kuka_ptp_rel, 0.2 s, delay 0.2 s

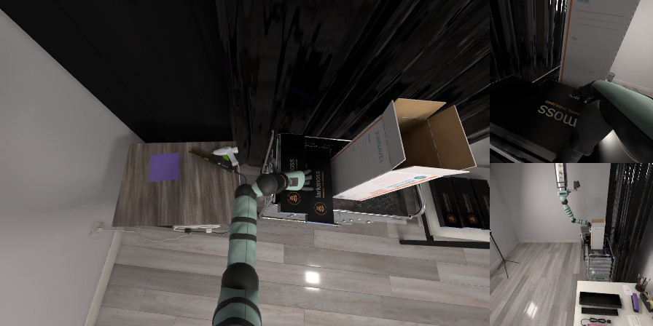R joints -3 16 70 60 -38 39, 534 -177 11, 44 -8 -89, 4 -99 11, 96, tips 12 -15 121, 27 115 120, 5 107 125, -16 109 121, -44 122 85. Torso joints 498. Base. Camera 256 6 798, 36 4 -93, 11 -99 0

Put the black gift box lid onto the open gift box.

PTP_REL {A1 0.09, A2 0.80, A3 -2.23, A4 -0.56, A5 0.43, A6 0.75}
